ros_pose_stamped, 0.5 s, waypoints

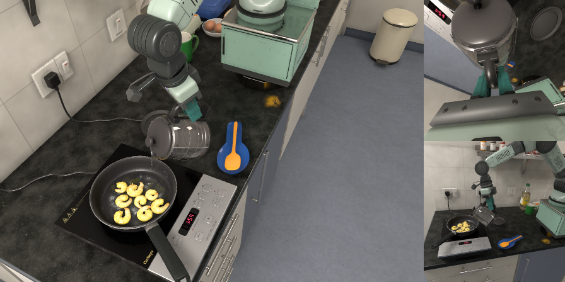R 517 -5 1164, -25 14 -96, -49 -87 0, 20. Camera 1011 296 1713, -59 -30 -75, -44 90 -1
pose: {position: {x: 0.5166, y: -0.0046, z: 1.1638}, orientation: {x: -0.958, y: 0.249, z: 0.140, w: 0.037}}
gripper: {position: 0.0202}

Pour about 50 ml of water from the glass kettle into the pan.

pose: {position: {x: 0.5171, y: -0.0048, z: 1.1663}, orientation: {x: -0.959, y: 0.249, z: 0.131, w: 0.034}}
gripper: {position: 0.0002}
